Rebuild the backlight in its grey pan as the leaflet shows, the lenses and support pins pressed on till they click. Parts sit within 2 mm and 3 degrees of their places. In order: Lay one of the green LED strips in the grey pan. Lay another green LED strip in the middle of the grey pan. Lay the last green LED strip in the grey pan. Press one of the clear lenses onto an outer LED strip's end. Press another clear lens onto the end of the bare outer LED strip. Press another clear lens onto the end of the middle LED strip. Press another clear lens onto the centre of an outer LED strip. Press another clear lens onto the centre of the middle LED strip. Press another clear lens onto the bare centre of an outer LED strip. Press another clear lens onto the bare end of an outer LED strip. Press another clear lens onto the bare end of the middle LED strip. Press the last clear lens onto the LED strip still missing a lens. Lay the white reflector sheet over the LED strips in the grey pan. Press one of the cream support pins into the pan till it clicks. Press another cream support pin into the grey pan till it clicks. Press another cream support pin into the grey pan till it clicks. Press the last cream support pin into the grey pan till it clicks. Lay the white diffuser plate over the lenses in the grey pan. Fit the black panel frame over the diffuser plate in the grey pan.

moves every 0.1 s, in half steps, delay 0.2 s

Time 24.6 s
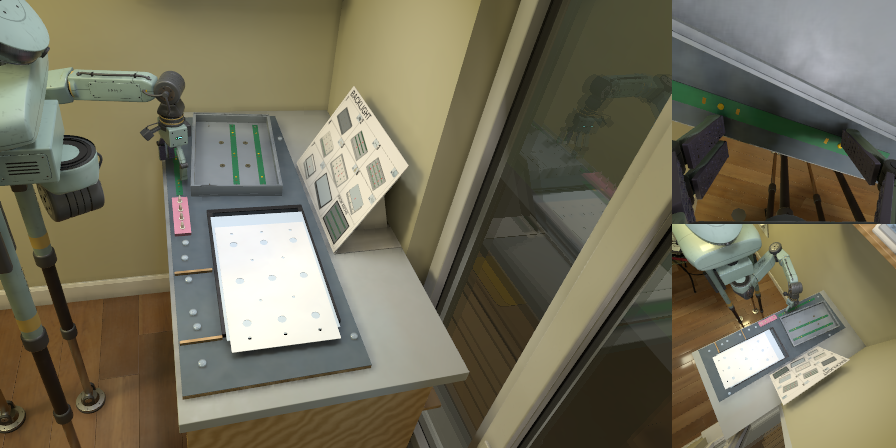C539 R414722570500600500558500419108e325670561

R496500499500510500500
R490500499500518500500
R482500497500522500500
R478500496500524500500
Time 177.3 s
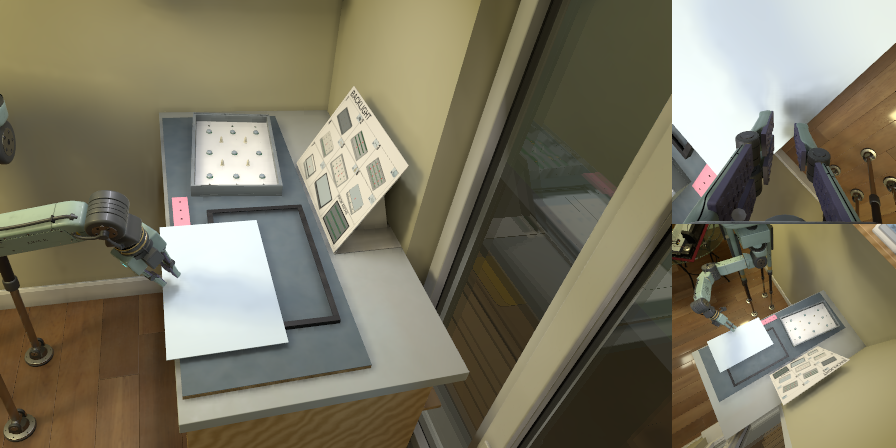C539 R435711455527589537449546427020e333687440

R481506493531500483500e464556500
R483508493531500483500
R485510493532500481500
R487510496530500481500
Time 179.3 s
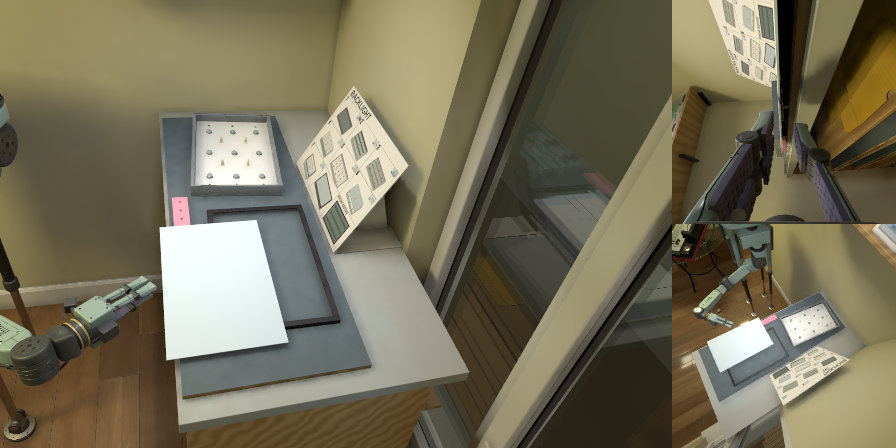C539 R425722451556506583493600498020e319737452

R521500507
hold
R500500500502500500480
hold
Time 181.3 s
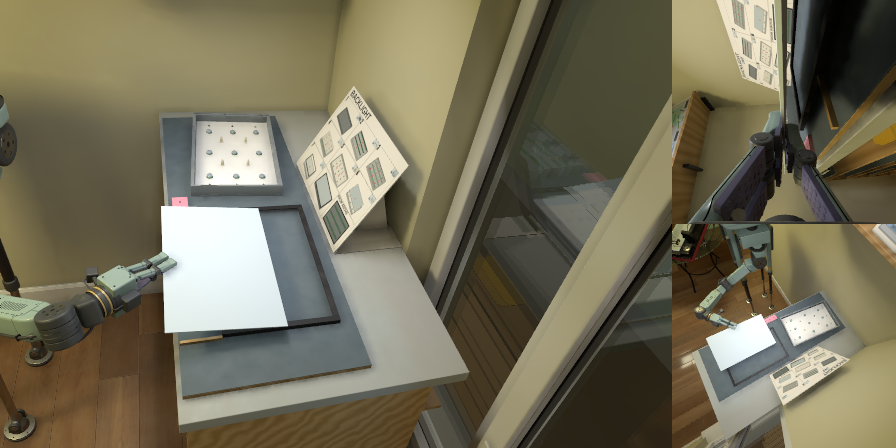C539 R434707462557507582492600497001e323733450

R488498610502500498500e482540523
R489498608e484534522
R490500610e489530520
R491500606e493526519
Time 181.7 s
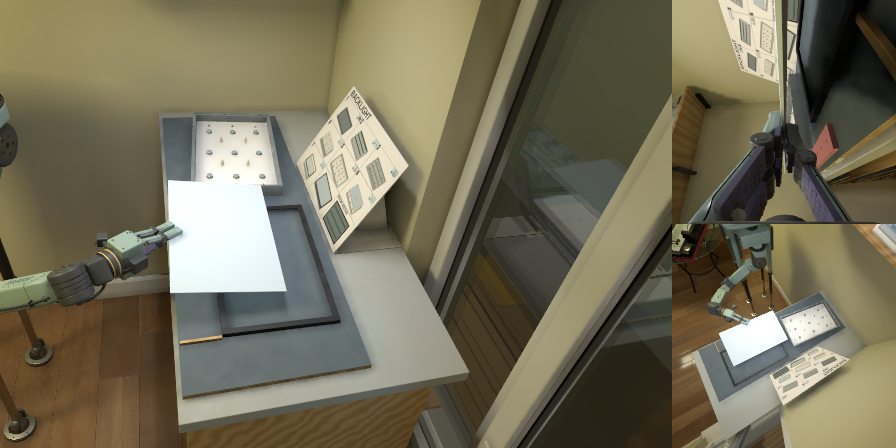C539 R432705485558507581491600498001e317740454

R491500606502500498500e495522517
R488498610
R488498610500500498500
R490500608500500498500e509506506
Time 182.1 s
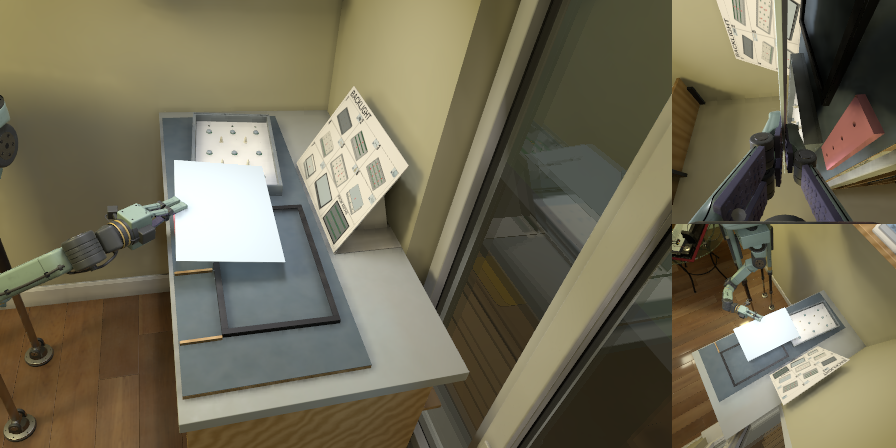C539 R430705509559507581491600498001e315745458

R490500608500500498500
R491500606500502500500
R490500610
R490500610
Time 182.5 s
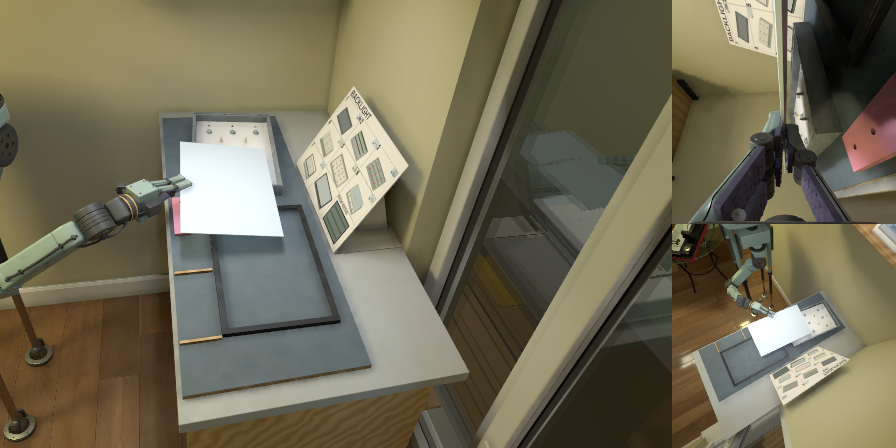C539 R428705532560507580491600499001e317746459

R490500608500500498500
R490500610
R490498612e572530546
R490500610500500498500e573540565
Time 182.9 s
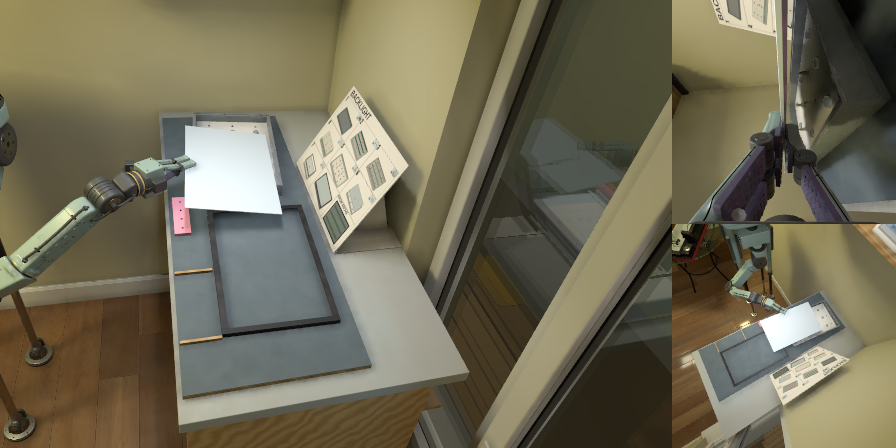C539 R426705555561507579490600498001e326745459

R490502608500502498500e570546578
R493504604e563544585
R494508586502502500500e545534574
R496512560e524526555
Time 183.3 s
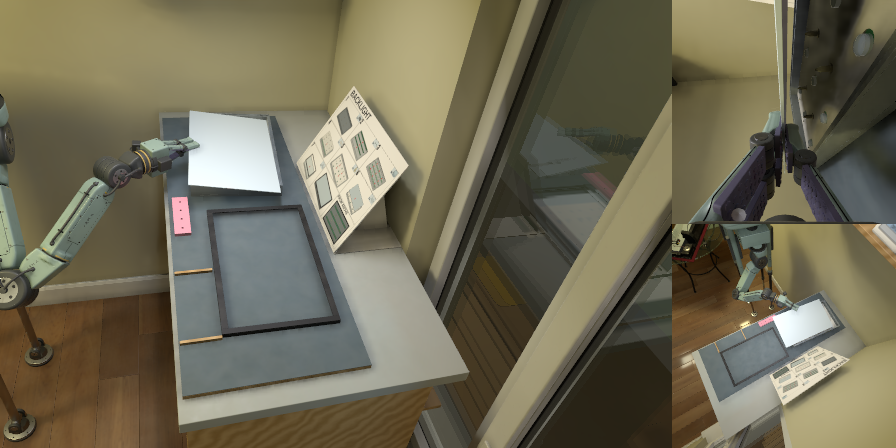C539 R423705579562507578490600498001e341753472

R497510530e508516528
Re501504508
hold
hold
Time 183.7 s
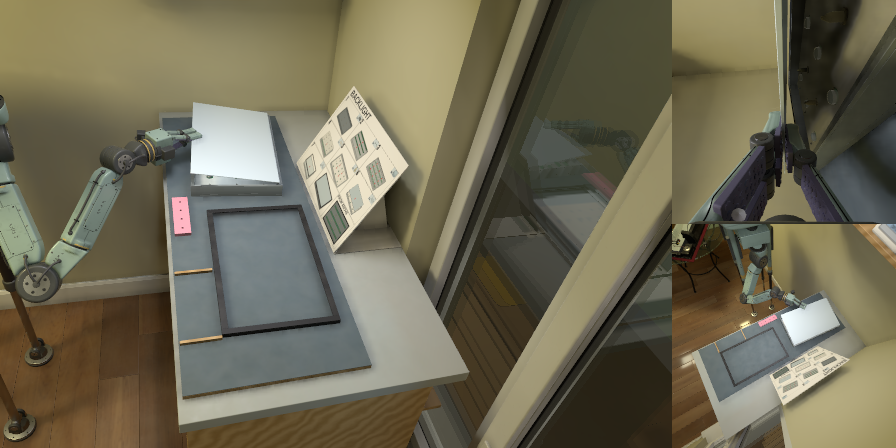C539 R422707592563507578489599499001e348759484

R504508501501500496500
R506516501
R505514497
R501506492
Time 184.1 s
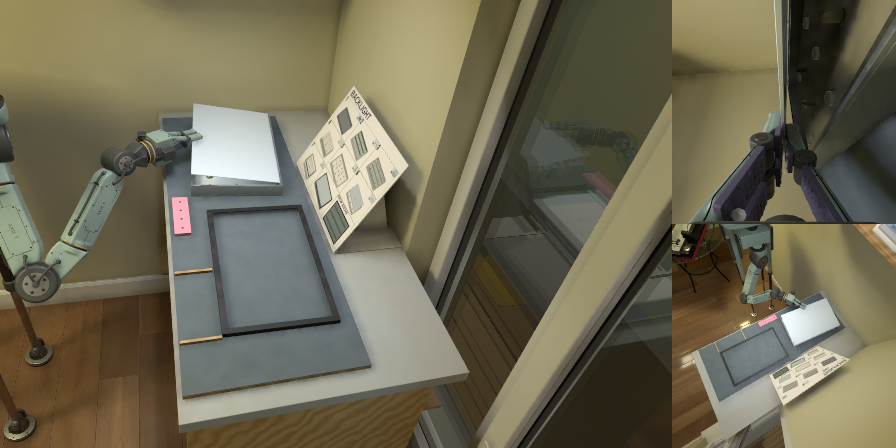C539 R423708592563506578491600499001e347759484

R501500496
R502498502498500500516
R502488502
R500482500500500502500
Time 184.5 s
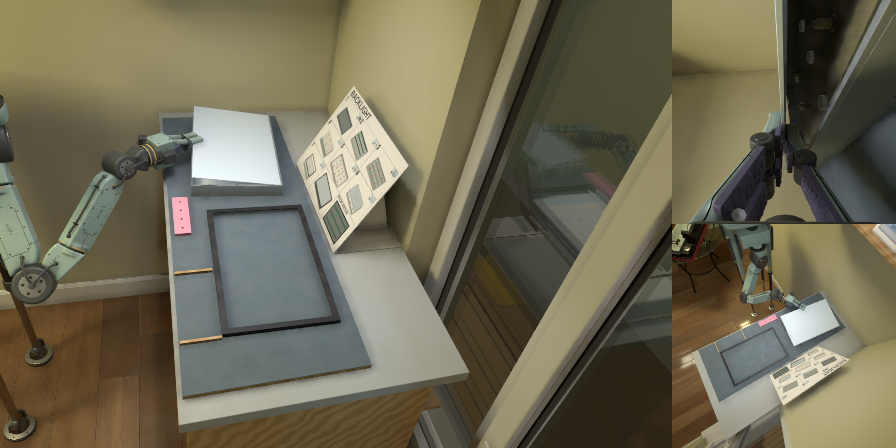C539 R423709592563506578490600499001e345760483

R500488498498502514500
R502498500495500528500
R504502501494500536500
R504502501494500538500e561448488
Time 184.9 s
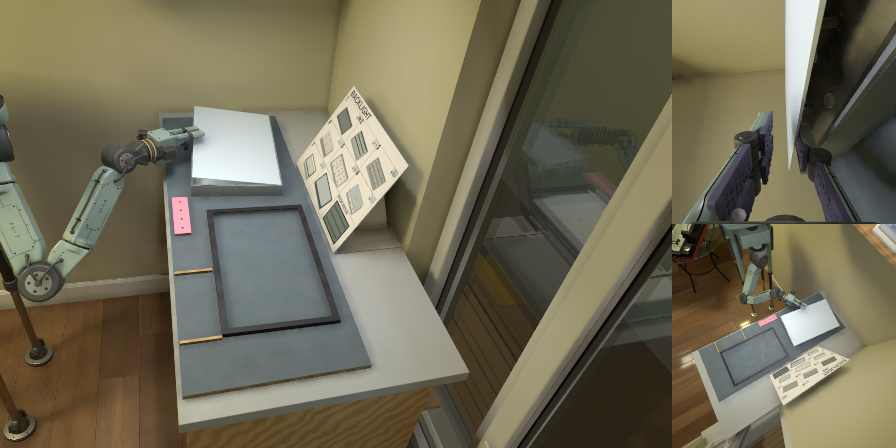C539 R423707592562512577484599498022e350758484

R496504499492500537500
R488508498492500535500
R484506497492500535500
R484500497494500538500
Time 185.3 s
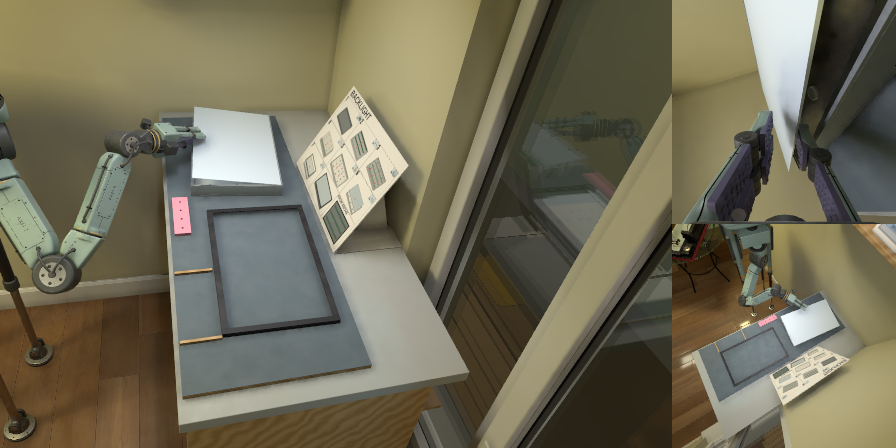C539 R423708592556533576457590493022e362748482

R485496495494500538500e543448495
R482498497492500537500
R488506500492500535500
R495516503495500534500
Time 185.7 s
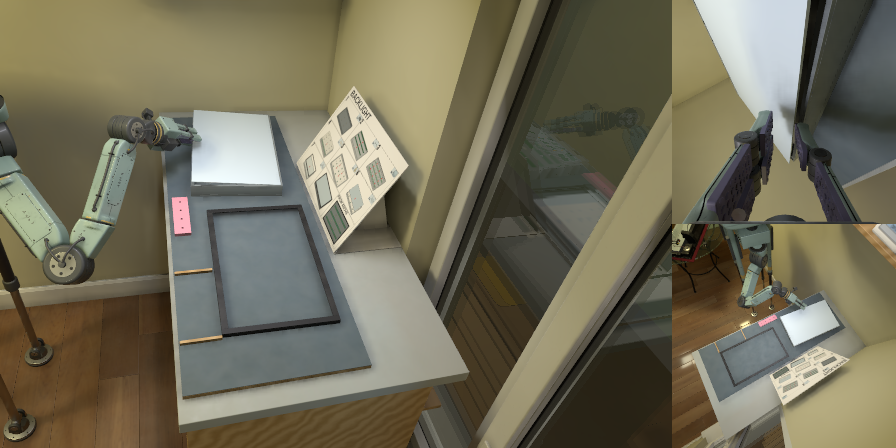C539 R420708591544550574434575489022e371739481

R501520504496500522500
R504520503
R506514501
R508510501
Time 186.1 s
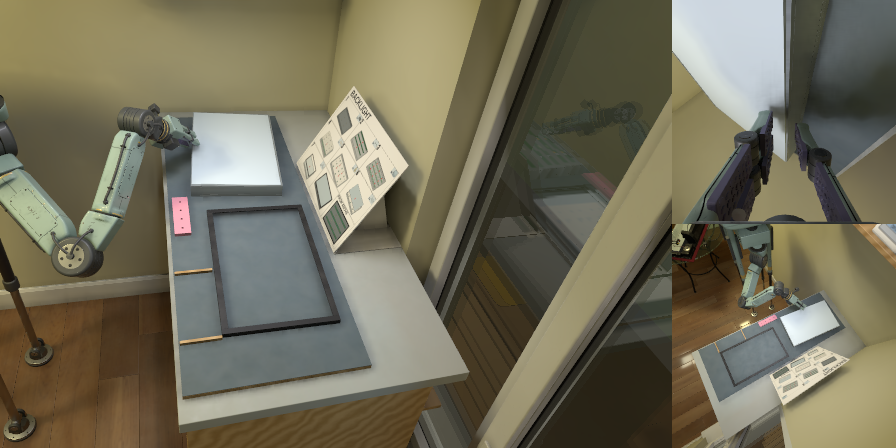C539 R419711592533561572421560486022e376733483

hold
R504506501
hold
hold
R502486500
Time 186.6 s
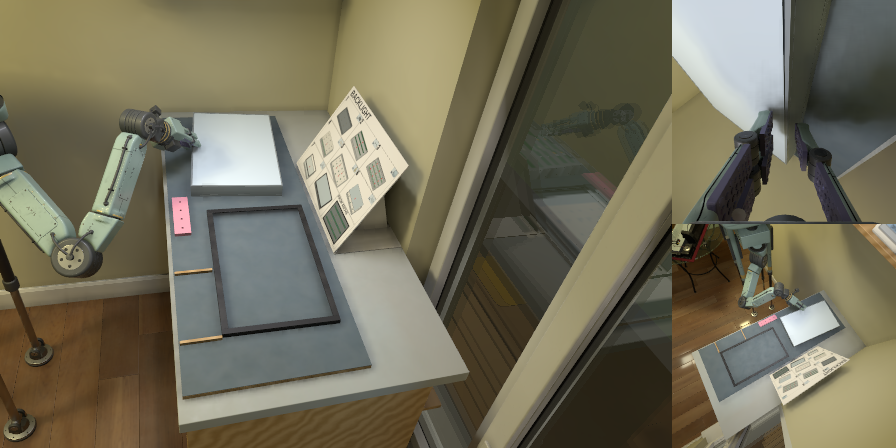C539 R420712592534560572421560486022e376734483

R503468494498500502506e519464495
R511456467491502505500e521444481
R522458437485504508500e515438470
R530474414482502511500e502446464
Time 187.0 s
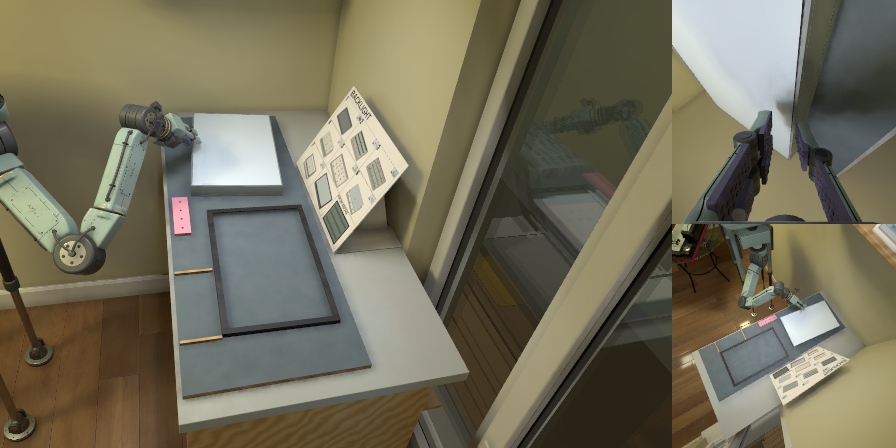C539 R420708590533562571421559485026e377731483

R534492404480502511500e490460462
R535502398480504511500e484468461
R535506398480504511500e484466463
R536508401480504511500
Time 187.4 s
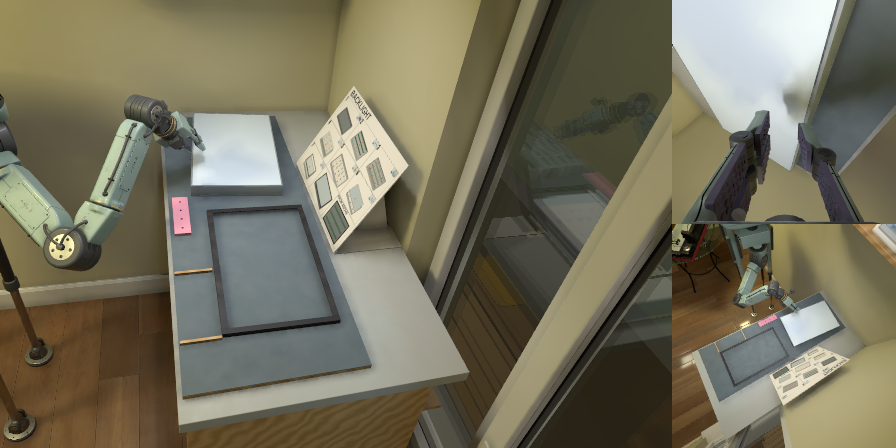C539 R427703572530573561416551480028e378720475

R537508399480504511500
R535506396480504511500e486462471
R535506400480504511500e480440460
R535506400478504511500e473420453
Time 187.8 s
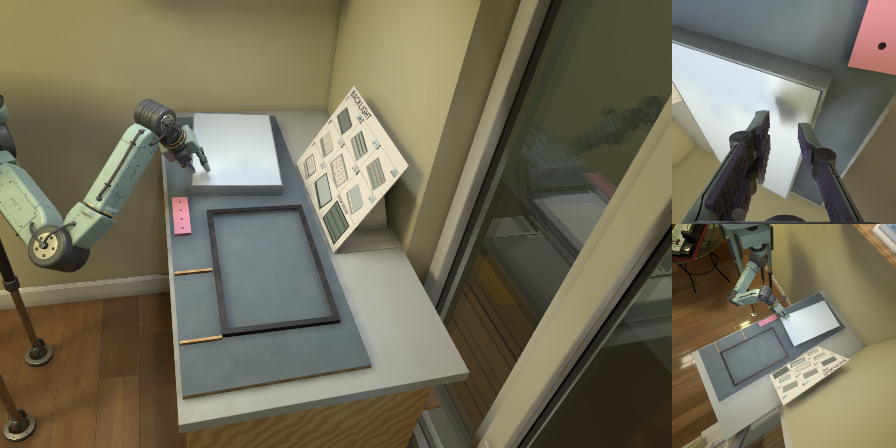C539 R434705550525583549412540476028e375714468

R535506398480504511500e478424464
R535506398480504511500e480426472
R535508400480504511500e485432481
R535506400480504511500e488426488
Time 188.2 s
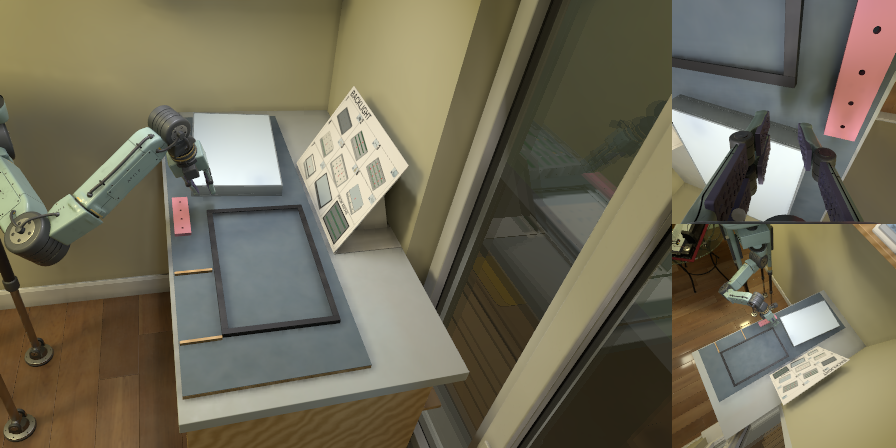C539 R442706528518591536408529473028e370699460

R535506398480504511500e491430494
R535506398480504509500e503448505
R535506398478504509500e505450509
R536506401478504511500e508444515
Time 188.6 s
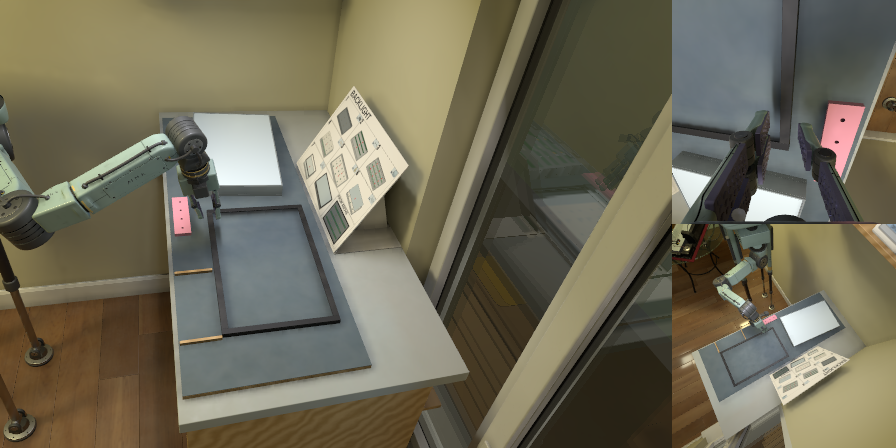C539 R449708506511597522405517472028e367684457

R534506402480504511500e518456523
R531510408478504511500e522474526
R526512427480504509500e524484526
R515508458487502504500
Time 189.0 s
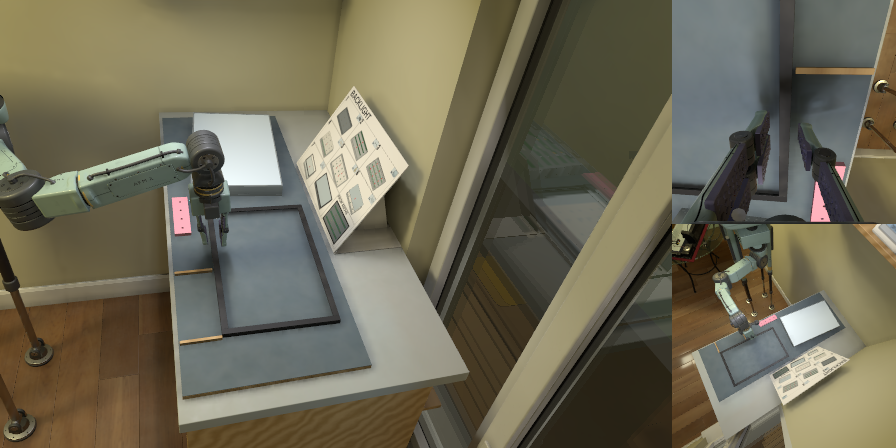C539 R457709484503600508404505473028e370674460

hold
R502502500
R502500502498500500500
hold
